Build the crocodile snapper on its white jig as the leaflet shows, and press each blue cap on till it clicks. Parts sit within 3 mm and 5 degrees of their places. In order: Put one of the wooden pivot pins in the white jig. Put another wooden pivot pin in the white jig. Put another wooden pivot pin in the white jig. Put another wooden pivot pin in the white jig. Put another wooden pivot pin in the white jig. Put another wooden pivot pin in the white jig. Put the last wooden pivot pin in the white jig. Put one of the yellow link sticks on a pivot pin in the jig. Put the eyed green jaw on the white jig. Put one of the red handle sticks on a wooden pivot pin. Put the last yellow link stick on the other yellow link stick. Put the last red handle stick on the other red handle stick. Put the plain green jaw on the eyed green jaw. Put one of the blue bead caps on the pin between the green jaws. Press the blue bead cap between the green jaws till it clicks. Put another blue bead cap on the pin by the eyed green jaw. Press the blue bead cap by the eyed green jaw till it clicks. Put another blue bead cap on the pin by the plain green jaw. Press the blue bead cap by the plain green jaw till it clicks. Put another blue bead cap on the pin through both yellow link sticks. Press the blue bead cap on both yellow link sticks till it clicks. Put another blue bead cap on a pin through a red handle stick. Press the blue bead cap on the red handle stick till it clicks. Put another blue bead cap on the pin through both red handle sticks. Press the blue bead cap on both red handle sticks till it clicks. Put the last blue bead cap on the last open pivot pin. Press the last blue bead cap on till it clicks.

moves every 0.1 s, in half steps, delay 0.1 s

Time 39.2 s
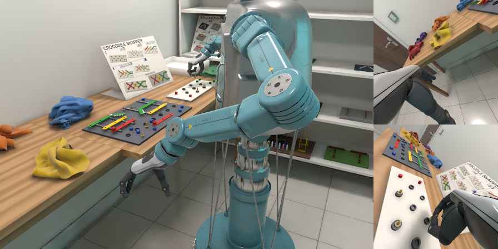C524 R513629698490599496407489466000t517536606i520553608m507544567e578568655 L473637435500600500600500494096t515512623i521394624m504394625e551554397

R523536513
R509528505
hold
hold
hold
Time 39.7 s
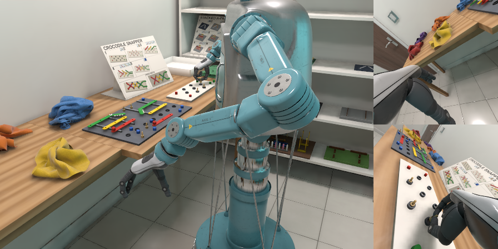C524 R518635701490599496406490466000t517536606i520553608m507544567e575570655 L473637435500600500600500494096t515512623i521394624m504394625e551554397

R498506499
R500510500502502501500
R500512500
R500512500
R499512502
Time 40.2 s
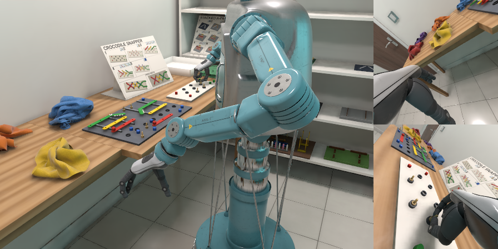C524 R518638701490599497406489467000t517536606i520553608m507544567e575571654 L473637435500600500600500494096t515512623i521394624m504394625e551554397

R500510500
R500506500
Rt502503499m500500499
hold
hold
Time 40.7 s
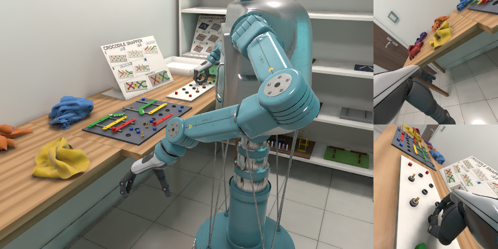C524 R518639701490599497406489467000t518536606i520553608m507544566e574571654 L473637435500600500600500494096t515512623i521394624m504394625e551554397

Rt500501499i500499499
Rt499500500i500499500m500500501
Rt499499500i500501500
Rt500498500i500502500
Rt500497501i500503500
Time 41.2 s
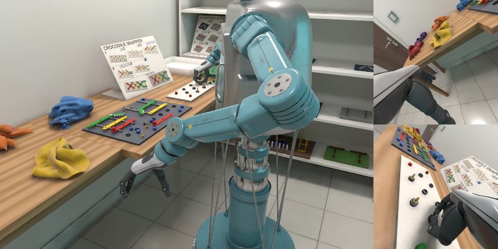C524 R518639701490599497406489467000t517535606i519554608m507544567e574571654 L473637435500600500600500494096t515512623i521394624m504394625e551554397

Rt500497501i500503500
Rt500493501i499509500m500500503
Rt500492501m500500505
Ri499505500m500500505
Rt500501500m499500504
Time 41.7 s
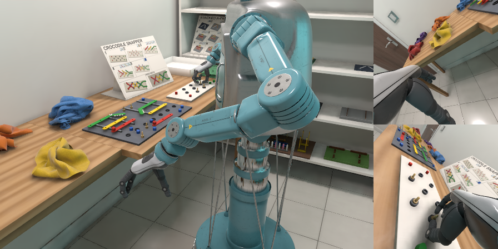C524 R518639701490599497406489467012t517526607i519563608m507544572e574572654 L473637435500600500600500494096t515512623i521394624m504394625e551554397

R500492500t500504500i499500500
R500478500
R492464494m500500501
R477456484
R454456471
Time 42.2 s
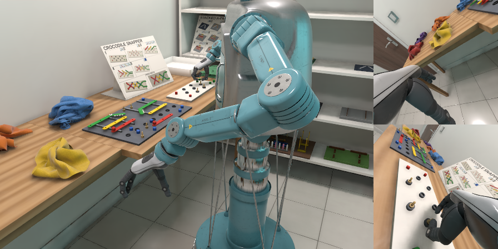C524 R516634700490599497406489467008t517530607i518563608m506543574e576570654 L473637435500600500600500494096t515512623i521394624m504394625e551554397

R433464456e509484505
R419474445e499486507
R412482437e487492510
R409490434e480494509 Le504506501
R410496433
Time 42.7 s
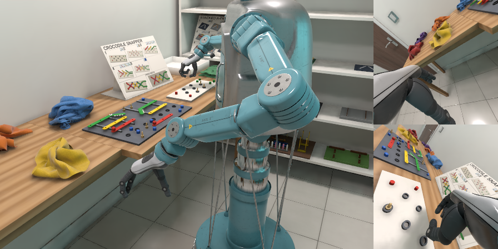C524 R495626685490599497406490467008t517530607i518563608m506543574e576566656 L473636435500600500600500494096t515512623i521394624m504394625e551555397

R412498431
R414498428
R417500425
R418500423e447474521
R419500422
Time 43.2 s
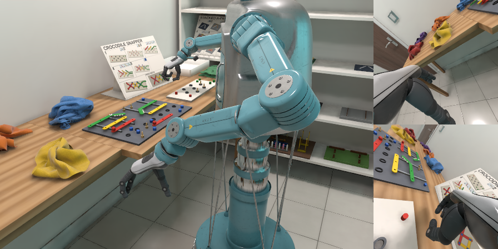C524 R472626666490599497406490467008t517530607i518563608m506543574e565562661 L473637435500600500600500494096t515512623i521394624m504394625e551555397

R423500420
R429498417
R433498415499500502500
R432500412
R433500407
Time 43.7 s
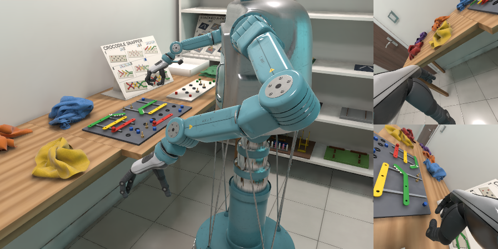C524 R454626644490599496406490467008t517530607i518563608m506543574e550565661 L473637435500600500600500494096t515512623i521394624m504394625e551555397

R436500407500500500500
R440500405
R443504408
R446508410
R455514419
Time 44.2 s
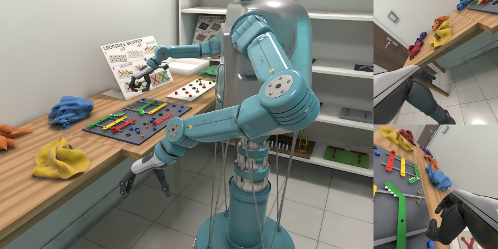C524 R438627619491599496406490467008t517530607i518563608m506543574e534581649 L473637435500600500600500494096t515512623i521394624m504394625e551555397

R463518431
R472520449
R482522468
R491518482
R498510493
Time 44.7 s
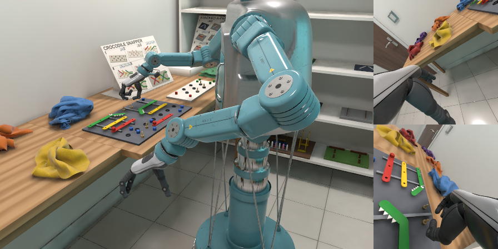C524 R432632607490599497406490467008t517530607i518563608m506543574e527587641 L473637435500600500600500494096t515512623i521394624m504394625e551555397

hold
hold
R500500500
R500504500
R500518500
R500532500
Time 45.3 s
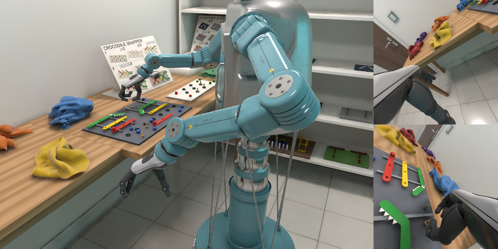C524 R432634607490599497406490467008t517530607i518563608m506543574e527588640 L473637435500600500600500494096t515512623i521394624m504394625e551555397

R500534500
R500526500
R500514500
R500506500
hold
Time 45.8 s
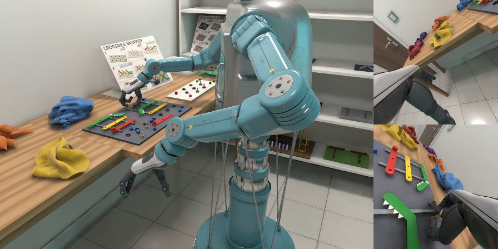C524 R432639607490599496406490467008t517530607i518563608m506543574e527589639 L473637435500600500600500494096t515512623i521394624m504394625e551555397

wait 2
Rt500504500i500495500
hold
Ri501495500
Rt500503499i501494499
Ri501494500
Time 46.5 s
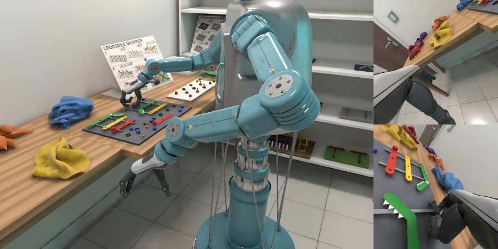C524 R432639607490599496406490467002t517534607i518558608m506543574e527589639 L473637435500600500600500494096t515512623i521394624m504394625e551555397

Rt500502500i500495500
Rt500502500i500496500
Rt500499499i500499499
Rt501500498i501498498m500500497
Rt501502498i501497498
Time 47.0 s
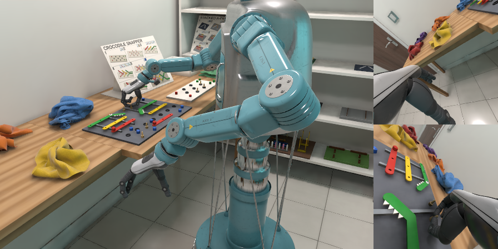C524 R432639607490599496406490467000t517535606i519554608m506543574e527589639 L473637435500600500600500494096t515512623i521394624m504394625e551555397

R500492500m500500497
R500480500m500500497
R505464507m500500497
R515452517500502500500m500500497
R531452538500508500500
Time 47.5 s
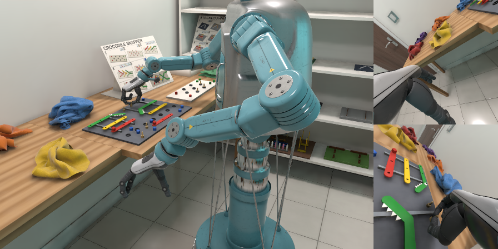C524 R432636607490599497406490467000t518535605i520553607m506544569e528588640 L473637435500600500600500494096t515512623i521394624m504394625e551555397

R547458559500514500500
R562470576500520500500
R567482585498524499500m500501499
R570492588498526499500
R570496588500528500500e581450537
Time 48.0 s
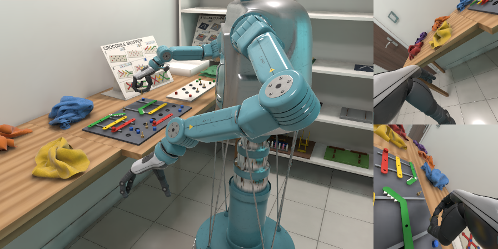C524 R447626626490599498402489483000t518536605i519553607m506544567e546576655 L473637435500600500600500494096t515512623i521394624m504394625e551555397

R570500588501528498500
R570500588501528498500
R570500588501526498500e573452515
R572502586500526500500
R573502588500522500500
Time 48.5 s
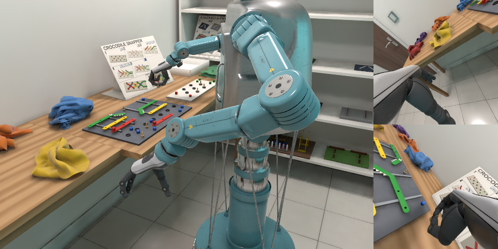C524 R463625647489599500401489505000t518536605i519553607m506544567e562565660 L473637435500600500600500494096t515512623i521394624m504394625e551555397

R574502590501516498500
R572502592501510498500
R574502590e554482487
R572504589501502498500e549500481
R572506589e543522473
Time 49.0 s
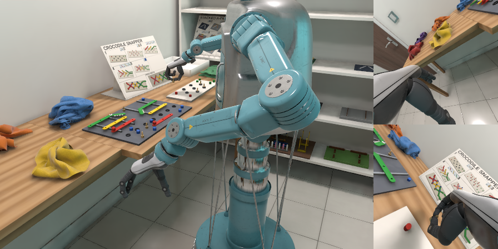C524 R484625672489599502402489518000t518536605i519553607m506544567e582561656 L473637435500600500600500494096t515512623i521394624m504394625e551555397

R569512587e530524475
R565518581
R556524571
R546532555
R531534538
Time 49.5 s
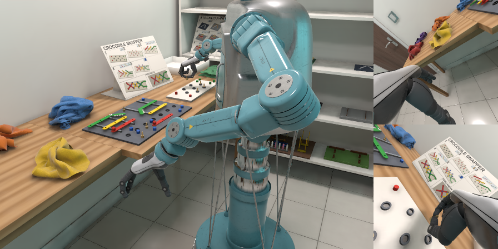C524 R499629691489599502402489518000t518536605i519553607m506544567e587565652 L473637435500600500600500494096t515512623i521394624m504394625e551555397

R515534520
R505526507
hold
hold
R500500500
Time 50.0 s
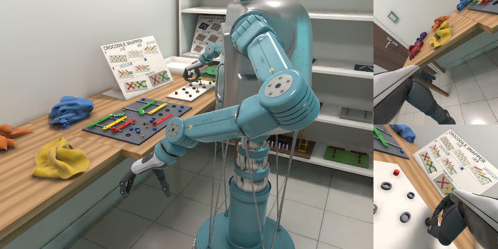C524 R503636697490599502402489518000t518536605i519553607m506544567e585569651 L473637435500600500600500494096t515512623i521394624m504394625e551555397

hold
hold
R500504500
R502510501503500500500
R502512501
R500512500
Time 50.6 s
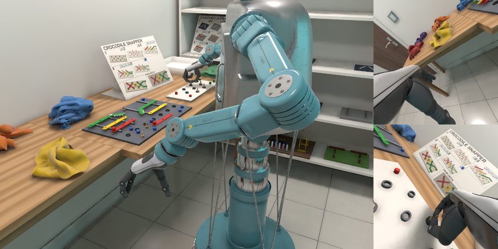C524 R504637697490599503402489518000t518536605i519553607m506544567e585570650 L473637435500600500600500494096t515512623i521394624m504394625e551555397

R500512500
R500510500
hold
R500502500
hold
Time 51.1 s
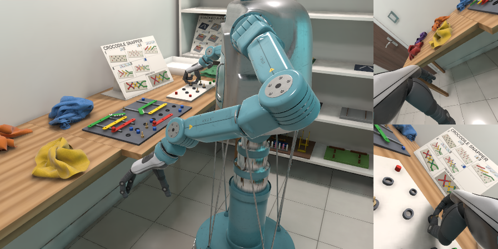C524 R504639697490599503402489518000t518536605i520553607m506544567e584571650 L473637435500600500600500494096t515512623i521394624m504394625e551555397

hold
Rt500502500
Rt500501500i500499500
Rt500499500i500501500
Rt500498500i500502500
Rt500497500i500502500
Rt500497501i500503500
